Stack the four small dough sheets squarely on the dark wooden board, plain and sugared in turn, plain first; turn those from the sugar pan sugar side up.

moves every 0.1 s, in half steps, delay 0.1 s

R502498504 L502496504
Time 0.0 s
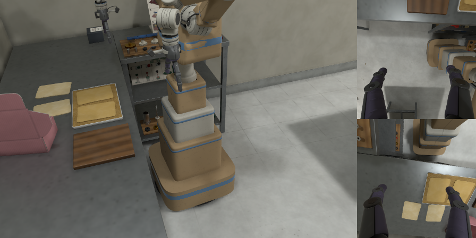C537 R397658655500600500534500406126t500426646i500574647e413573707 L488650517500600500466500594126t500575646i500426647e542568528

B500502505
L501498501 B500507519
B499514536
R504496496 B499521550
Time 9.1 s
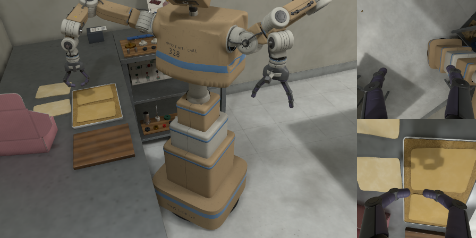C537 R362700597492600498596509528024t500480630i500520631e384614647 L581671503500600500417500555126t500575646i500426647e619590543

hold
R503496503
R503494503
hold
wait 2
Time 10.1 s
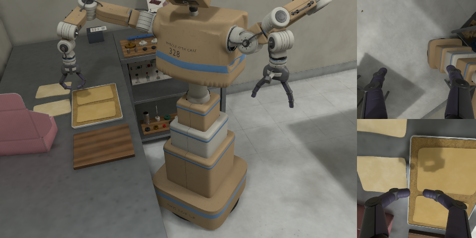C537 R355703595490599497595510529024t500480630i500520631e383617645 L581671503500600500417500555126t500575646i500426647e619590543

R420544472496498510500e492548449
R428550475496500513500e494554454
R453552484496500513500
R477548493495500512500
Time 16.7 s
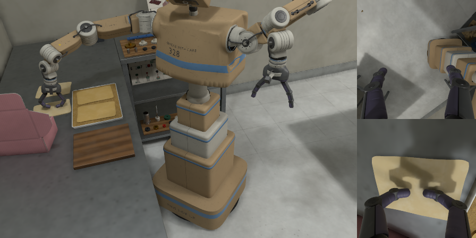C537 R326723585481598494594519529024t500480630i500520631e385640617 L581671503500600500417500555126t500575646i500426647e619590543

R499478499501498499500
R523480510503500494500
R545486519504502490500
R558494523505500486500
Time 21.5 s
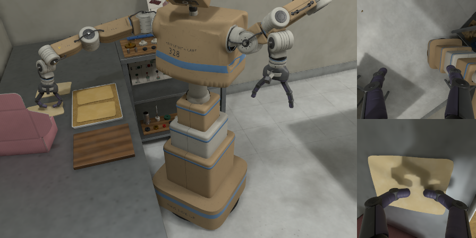C537 R324721584481598494594520528024t500480630i500521631e387642611 L581671503500600500417500555126t500575646i500426647e619590543

R562498521505498483500
R540498515
R517498508501500496500
hold
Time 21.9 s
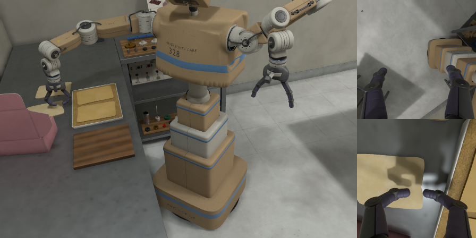C537 R336720587491600497595510529024t500480630i500520630e383638621 L581671503500600500417500555126t500575646i500426647e619590543

hold
R509504502
R511510502
R506512503500502500500
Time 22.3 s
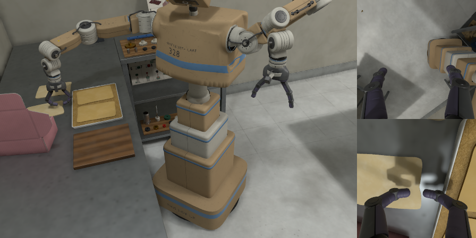C537 R337721588492600497595509529024t500480630i500520630e383639622 L581671503500600500417500555126t500575646i500426647e619590543

R503512503
R503510503
R501506501
R494502500
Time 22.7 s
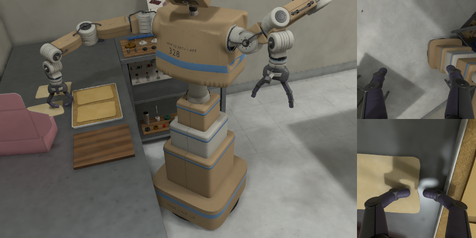C537 R337724588492600498596509528023t500480630i500520630e383640622 L581671503500600500417500555126t500575646i500426647e619590543

R489498498i500501501e514508461
R486494495499500504500t500499501e509504473
R486490495499500507500e503494494
R486486498498500509500e496490510
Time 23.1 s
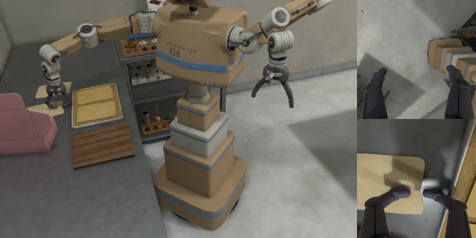C537 R334724587491600497595510528023t500480630i500520631e385641617 L581671503500600500417500555126t500575646i500426647e619590543

R487482499496500510500e491490519
R493484499496500507500
R497488500497500506500
R499492499499500504500
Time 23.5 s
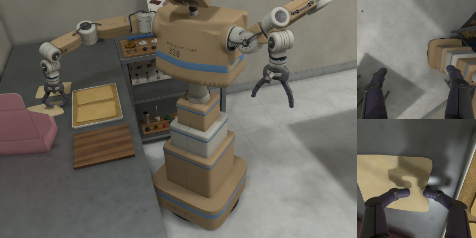C537 R331722586485599496595516528024t500479630i500520631e383639621 L581670503500600500417500555126t500575646i500426647e619590543

R497494500499500504500
R497494500
R499494501497500503500
R497496500
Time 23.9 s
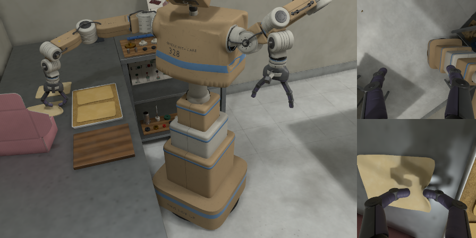C537 R330721586482598495594519528024t500479630i500520631e383638622 L581671503500600500417500555126t500575646i500426647e619590543

R500496503
R516496506503500494500
R529496510504500487500
R532506510505500486500
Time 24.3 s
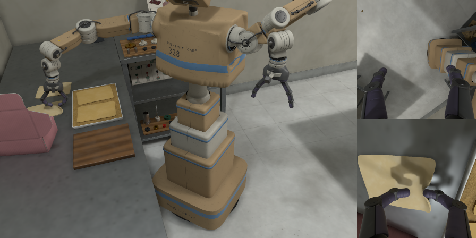C537 R331720586483598495594518528024t500479630i500520631e382638623 L581671503500600500417500555126t500575646i500426647e619590543

R529516510505500486500
R516518506
R504512501
R496506502499500501500
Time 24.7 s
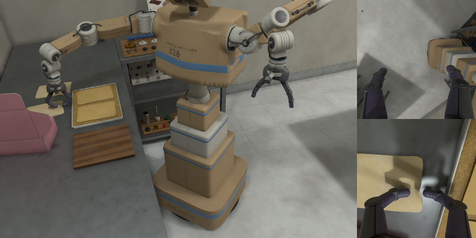C537 R336723587492600497596508528024t500479630i500520631e384640619 L581671503500600500417500555126t500575646i500426647e619590543

R490498499499500504500t500505500i500495500
R492498500499500504500
R497498500499500504500t500504500i500495500
R501498501499500504500t500503500i500495500
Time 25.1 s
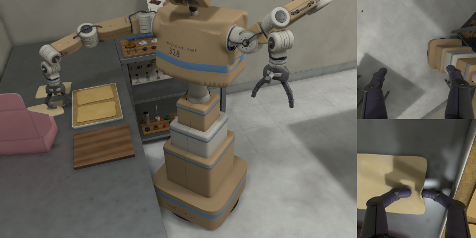C537 R334724587490599497595510528017t500483630i500517631e384641617 L581671503500600500417500555126t500575646i500426647e619590543

R503496503499500504500i500495500
Rt500503500i500495500
R506496503t500503500i500495500
R506494503t500504500i500495500
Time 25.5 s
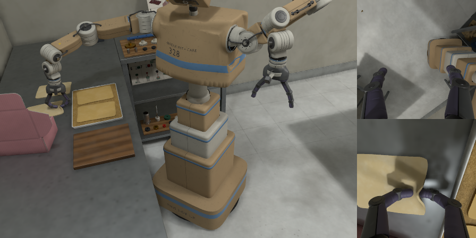C537 R334724587488599496595513528009t500486630i500512631e383640621 L581671503500600500417500555126t500575646i500426647e619590543

R506494503t500504500i500495500
Rt500504500i500495500
Rt500504500i500494500
Rt500505499i500493499
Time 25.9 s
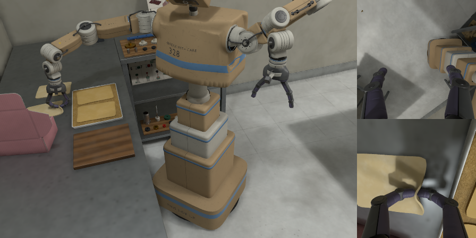C537 R334724587488599496595513528001t500490631i500508632e383640622 L581671503500600500417500555126t500575646i500426647e619590543

R503496503t500503498i500495497
R504492504t500506496i500490494
R506486503500500497500t500509494i500487491
R509476502501500496500i500486491
R512470505501500496500
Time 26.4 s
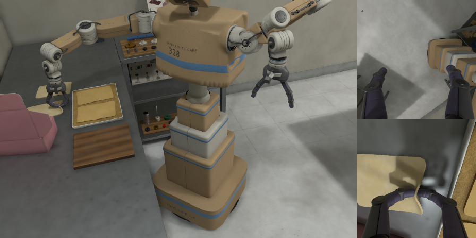C537 R335723587488599496595512528000t500490631i500507632e383639622 L581671503500600500417500555126t500575646i500426647e619590543

R512466505501500496500i500487492
R513468507501500496500e503476497
R510478504e501482499
R506492503501500499500e502494491
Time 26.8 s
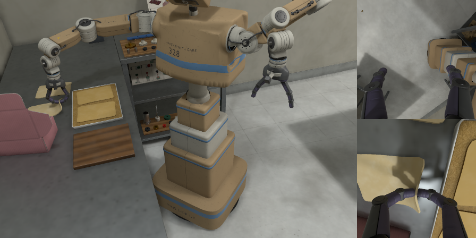C537 R336716587491600497595509528000t500490631i500507632e383635622 L581670503500600500417500555126t500575646i500426647e619590543

R503498503e505500488
Re502502491
R503496503
hold
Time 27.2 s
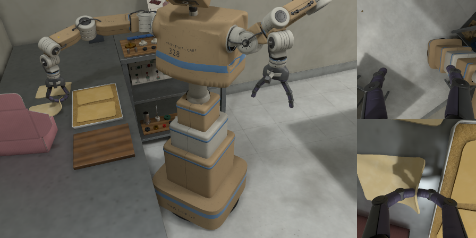C537 R337715588492600498596508528000t500490631i500507632e383634622 L581670503500600500417500555126t500575646i500426647e619590543

hold
hold
R503490503499500501500
R509460502498500509500e492468539
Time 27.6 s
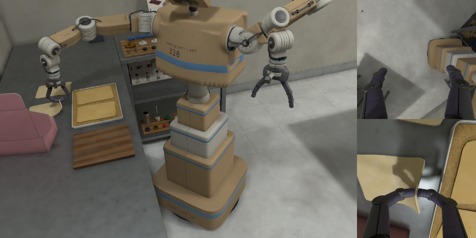C537 R337716588492600498596508528000t500490631i500507632e383634622 L581671503500600500417500555126t500575646i500426647e619590543

R516426501495500517500e491444563
R521402503494500522500e497436568
R524392503493500523500e505436556
R528390499494500519500e515434540
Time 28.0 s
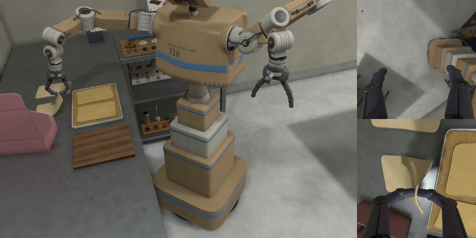C537 R339702588481598494594520528000t500490631i500507632e382624635 L581670503500600500417500555126t500575646i500426647e619590543

R534392499496500513500e522430523
R542396498498500509500e528428514
R555400496499498507500e532430510
R575422495501498499500e535432500
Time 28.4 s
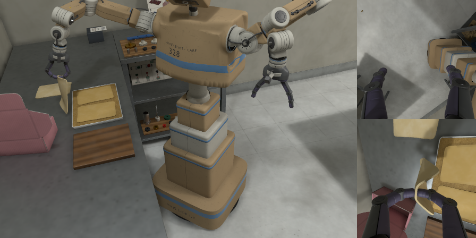C537 R345679587470595490591532527000t500490631i500507632e386609642 L581671503500600500417500555126t500575646i500426647e619590543

R593448490504498490500e535442489
R604472487507498487500e532454483
R613488487506498484500e529462480
R611496488505498483500e522472479
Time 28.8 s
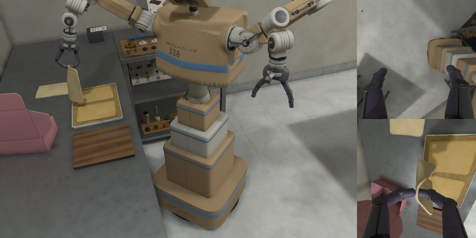C537 R364667585473596492591529528000t500490631i500507632e393597642 L581671503500600500417500555126t500575646i500426647e619590543

R614498488506498481500
R613498487505496483500e520478472
R611500485505496483500e526474472
R613498487506498481500e526478469
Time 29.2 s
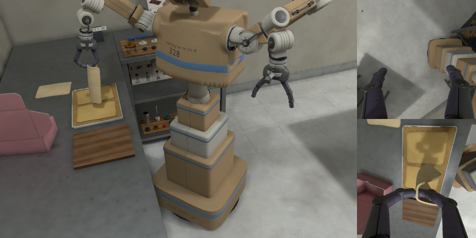C537 R388667582483598495594518530000t500490631i500507632e398591639 L581671503500600500417500555126t500575646i500426647e619590543

R615498486506498481500e520486467
R614498485505496483500e515492463
R614500485505496480500e515494460
R613500487505498480500
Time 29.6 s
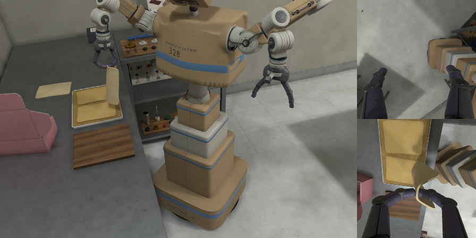C537 R412667578493600499594507532000t500490631i500507632e403587632 L581671503500600500417500555126t500575646i500426647e619590543

R613498487505498483500
R613498487505496483500
R608498488506496481500
R589498492504498484500
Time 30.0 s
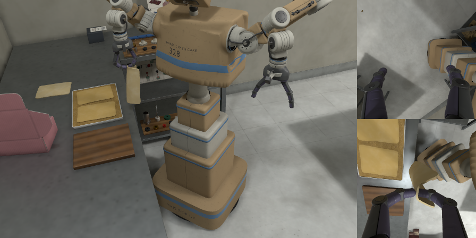C537 R436667575504600502594495533000t500491631i500507632e407586623 L581671503500600500417500555126t500575646i500426647e619590543

R566498493501498487500
R537498496501498490500
R513498501
hold
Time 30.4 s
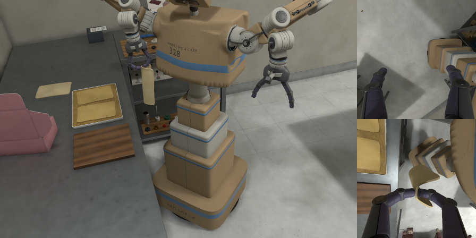C537 R451667573512599505593487534000t500491631i500507632e409587616 L581671503500600500417500555126t500575646i500426647e619590543

hold
hold
hold
R499496501
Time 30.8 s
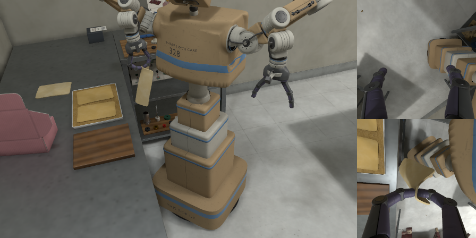C537 R451667573513599505593486535000t500491631i500507632e409587616 L581671503500600500417500555126t500575646i500426647e619590543

hold
R497498503
hold
hold
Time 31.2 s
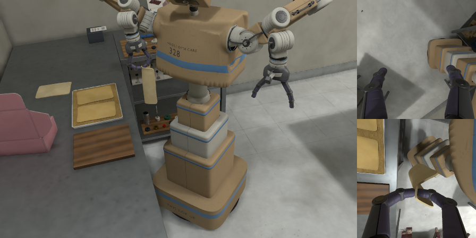C537 R451667573513599505593486535000t500491631i500507632e409587616 L581671503500600500417500555126t500575646i500426647e619590543

hold
hold
B503504499
B510512496
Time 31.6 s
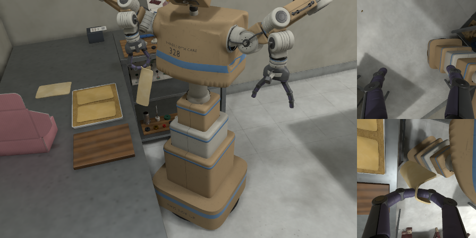C537 R451667573513599505593486535000t500491631i500507632e409587616 L581671503500600500417500555126t500575646i500426647e619590543

B519522492
B527531489
B533538487
B538545484
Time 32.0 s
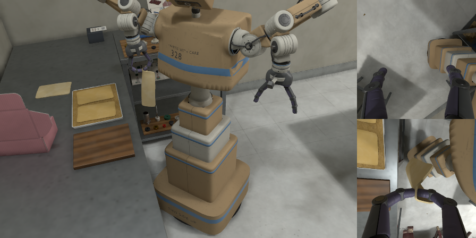C537 R453667564513599504593486533000t500491631i500507632e412587607 L582670491500600500418500557126t500575646i500426647e620590529

B540547483
B541547483
B539545484
B535541486
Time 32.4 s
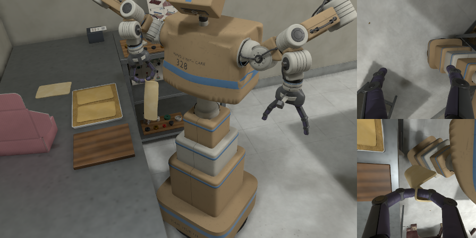C537 R458667541513599504595486528000t500491631i500507632e419587587 L583671462500600501421500561126t500575646i500426647e623590499

B530536488
B523527490
B515517493
B508508497
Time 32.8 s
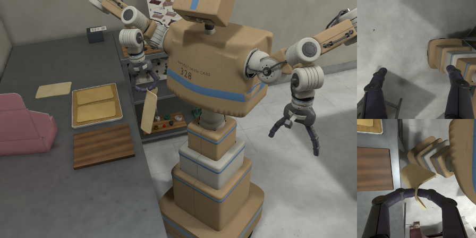C537 R461667523514599504596486524000t500491631i500507632e423587572 L583671439500600501423500564126t500575646i500426647e624590475

hold
hold
hold
hold
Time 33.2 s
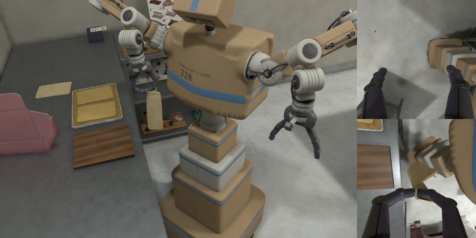C537 R460667522514599503596486524000t500491631i500507632e424587569 L582670437500600500424500564126t500575646i500426647e624590472

hold
hold
hold
hold
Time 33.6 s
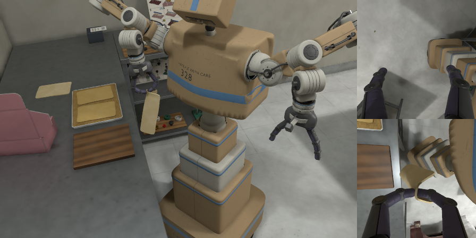C537 R461667521514599503596486524000t500491631i500507632e424587569 L582671437500600501423500564126t500575646i500426647e624590472

hold
hold
R500532506500498500500
R498566509
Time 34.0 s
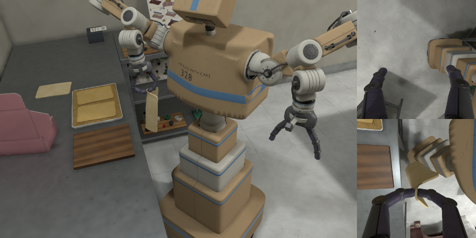C537 R461667521514599503596486524000t500491631i500507632e424587569 L582671437500600500423500564126t500575646i500426647e624590472

R489584506
R477580498
R457568491
R437552486e478532494
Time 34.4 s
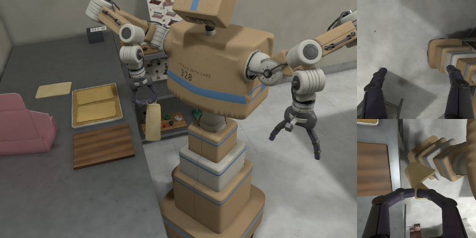C537 R458684521514599504596486525000t500491631i500507632e419596563 L582671437500600500423500564126t500575646i500426647e624590472

R421532482497500503500e485518505
R414516481497500506500
R414508481496500507500
R414504478496500507500
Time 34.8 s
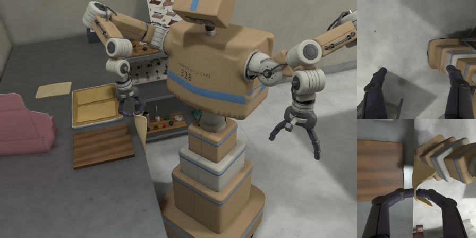C537 R442693517513599503596487525000t500491631i500507632e415601563 L582671437500600500423500564126t500575646i500426647e624590472

R413502477499500507500
R411500478499500507500
R413498480498500509500e497514489
R413500480496500507500
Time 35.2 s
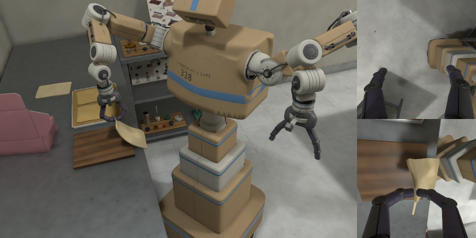C537 R423694512509600503596491525000t500491631i500507632e414603562 L582671437500600500423500564126t500575646i500426647e624590472

R416512480e496528478
R418526480e496542466
R423542481e495556461
R430554482e500560459
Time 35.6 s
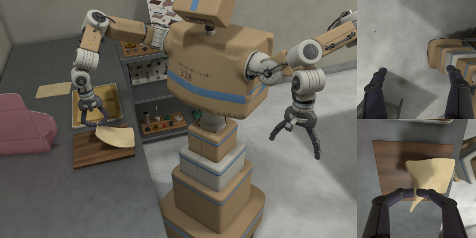C537 R404697508506600501597493525000t500491631i500507632e412609558 L582671437500600500423500564126t500575646i500426647e624590472

R440558486e505564456
R450554489e508560461
R461548492e510556466
R469542493499500504500e511554467
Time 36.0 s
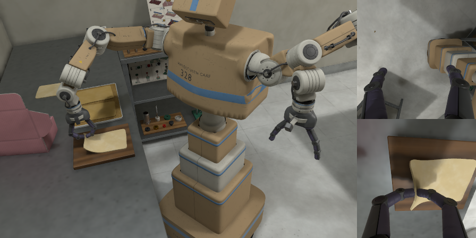C537 R391710504506600502597493525000t500491631i500507632e413622550 L582671437500600500423500564126t500575646i500426647e624590472

R480528495
R490518499499500501500
R497508503
R500506503
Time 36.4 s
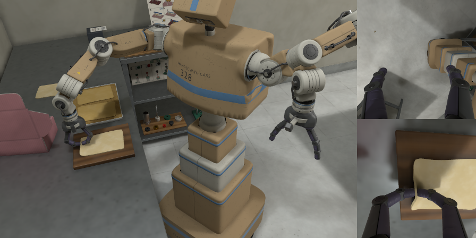C537 R386717503505600501597495525000t500491631i500507632e415630545 L582671437500600500423500564126t500575646i500426647e624590472

hold
hold
hold
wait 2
R503498506
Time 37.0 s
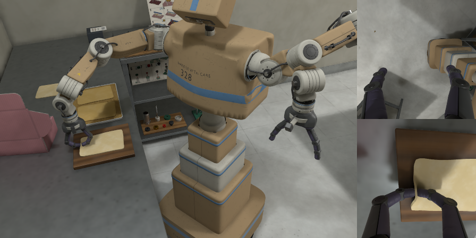C537 R386718502505600501597495525000t500491631i500507632e415631545 L582671437500600500423500564126t500575646i500426647e624590472

hold
R500496506
hold
hold
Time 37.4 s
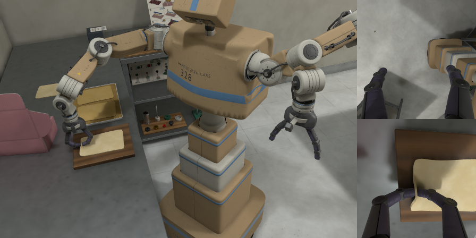C537 R386718503505600501597495525000t500491631i500507632e414631545 L582671437500600500423500564126t500575646i500426647e624590472

R504500504500500503500
R506502503499500507500t500504496i500493494
R504502504496500510500t500497498i500503497
R503500503496500513500t500492500i500510499
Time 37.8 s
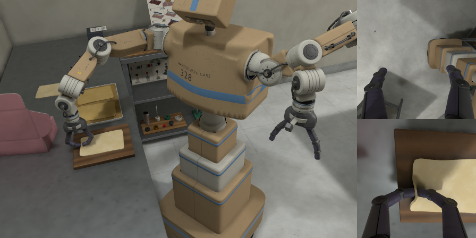C537 R386718503501600501597499525000t500490630i500507631e413630546 L582671437500600501423500564126t500575646i500426647e624590472

R497498503496500513500t500491500i500511500
R492498500496500513500i500509501
R486498498496500513500i500504500
R481496497496500513500
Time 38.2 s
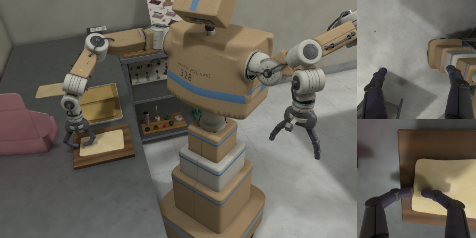C537 R385718502492600498596509525020t500481630i500518631e411628550 L582671437500600500423500564126t500575646i500426647e624590472

R479496497495500512500
R480498498496500510500t500499500i500502500
R482496499499500507500
R484490499499500504500
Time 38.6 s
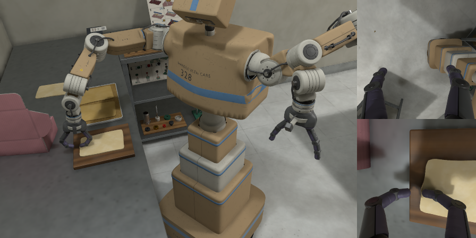C537 R380718501483599496595517525022t500480630i500519631e410628551 L582671437500600500423500564126t500575646i500426647e624590472

R496474502
R509456505
R529448510
R547448516501500496500
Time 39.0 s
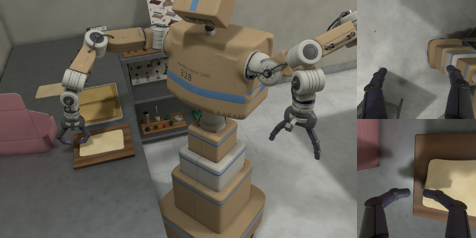C537 R380712501482598495595519525023t500480630i500520631e410625552 L582671437500600500423500564126t500575646i500426647e624590472

R565456530503496494500
R574472543504490493500
R579486553502484491500
R581500560502480491500e485482546
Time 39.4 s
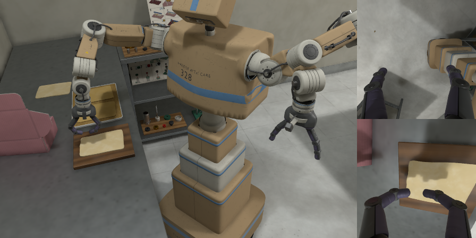C537 R394704507486599496594515530023t500480630i500520631e408618560 L582671437500600501423500564126t500575646i500426647e624590472

R582506564504478493500e489482542
R579506562504478493500e490492534
R570506554503482494500e491498527
R553506543503486494500
